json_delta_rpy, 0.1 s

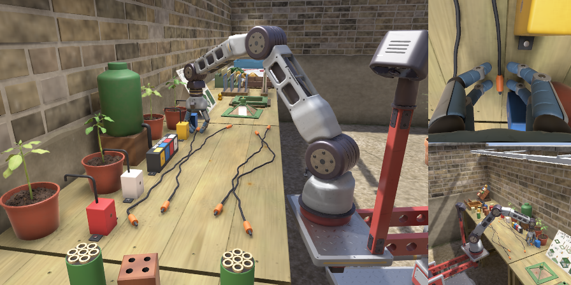R 756 -443 16, -1 2 -100, 99 -13 -1, 25, tips 18 -21 147, 18 21 147, -18 21 146, -18 -21 147. Base. Camera 686 881 409, 0 -95 -33, -100 1 -1

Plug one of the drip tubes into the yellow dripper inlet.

{"arm": {"position": {"x": 0.0, "y": 0.0, "z": -1.0}, "grip": 0.18, "thumb": {"thumb_x": 0.0, "thumb_y": 2.2, "thumb_z": 0.0}, "index": {"index_x": 0.0, "index_y": -3.4, "index_z": -0.1}, "middle": {"middle_x": 0.0, "middle_y": -1.9, "middle_z": -0.5}, "ring": {"ring_x": 0.0, "ring_y": 2.5, "ring_z": -0.2}}}
